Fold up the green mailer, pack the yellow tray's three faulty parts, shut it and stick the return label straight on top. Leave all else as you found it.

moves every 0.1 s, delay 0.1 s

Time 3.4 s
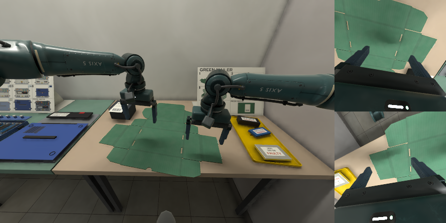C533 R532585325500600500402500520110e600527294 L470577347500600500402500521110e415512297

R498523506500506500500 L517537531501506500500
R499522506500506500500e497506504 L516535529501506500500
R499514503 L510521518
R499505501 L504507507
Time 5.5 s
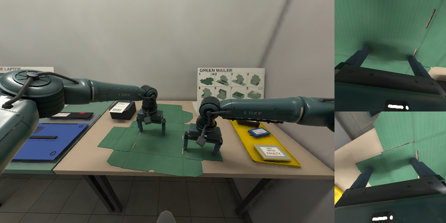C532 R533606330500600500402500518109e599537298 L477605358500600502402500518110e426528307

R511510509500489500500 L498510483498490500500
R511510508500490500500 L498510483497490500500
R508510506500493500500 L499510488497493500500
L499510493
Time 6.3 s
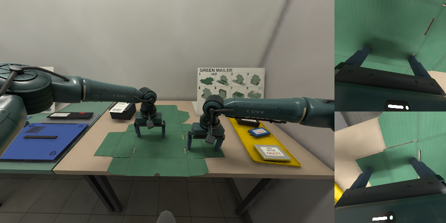C533 R536606333500600500400500502109e601537297 L477605351500600502400500502110e423525306

R521491496500499504500e520495482 L500517500
R521498495500499504500
R515508497
R506512500
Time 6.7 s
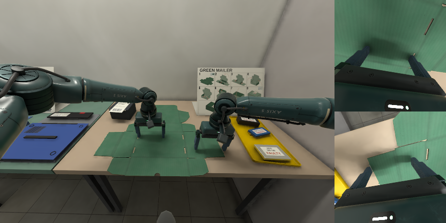C532 R544603331496600500400496501110e608536290 L477605352500600501400500502110e423526306

R501509502
R500504502
hold
hold
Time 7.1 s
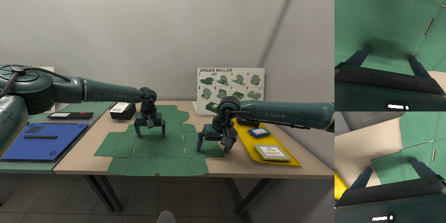C532 R546606330496600500400496501110e610538289 L477605352500600501400500502110e423526306

R493502502
R487501502
R487499502
R491495502
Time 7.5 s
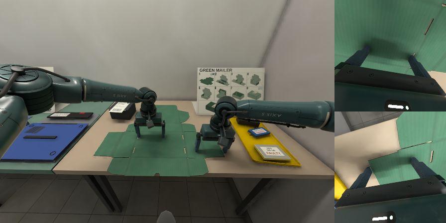C532 R544606330498600500400498501110e608538291 L477605352500600501400500502110e423526306

R492489502 L501517500
R490484502
R487479502
R483476502
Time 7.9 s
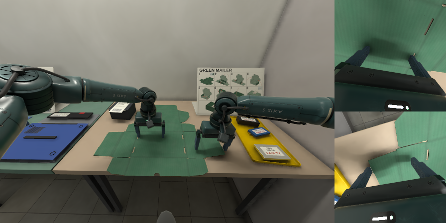C532 R543601330498600500400498501110e607536291 L476605352500600501400500502110e423526306

R478477502
R474480502
R472486502
R471491502
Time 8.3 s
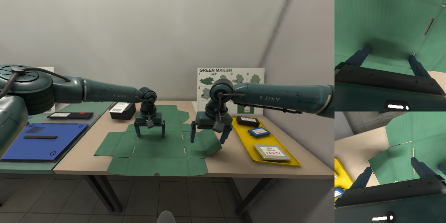C532 R536590331499600500400499502110e603531293 L477605352500600501400500502110e423526306

R470497502e483494511
R472501502
R481504502
hold
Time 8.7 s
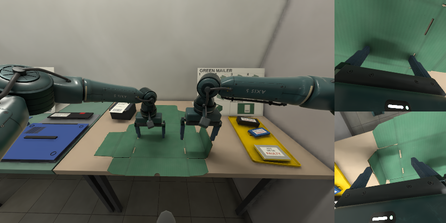C532 R526587331498600500400498501110e596528298 L477606352500600501400500502110e423526306

hold
hold
R518509501499500503460
R537513501499500503460
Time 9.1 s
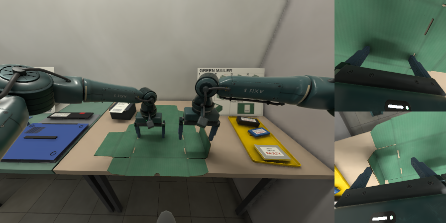C532 R526587331498600501400498501110e595528299 L477606352500600501400500502110e423526306

R545516501500500503460
R537514499500502502460
R515504491499513500460
R493495481499526498460e498489498
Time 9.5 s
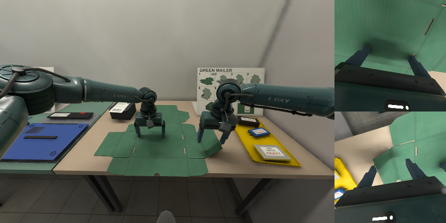C533 R542591330496600501400496504078e607532290 L477606352500600501400500502110e423526306

R479493477499533497460
R476498477499534498460
R475506478498533499460
R473511478499534499460
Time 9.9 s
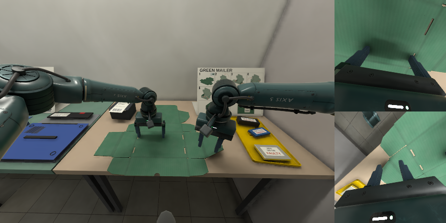C532 R534589319500600501413499549042e605528291 L477605352500600501400500502110e423526306

R471514478499534500463e480493513
R471514478500534500500
R471514479500534500500
R471514479499534501500
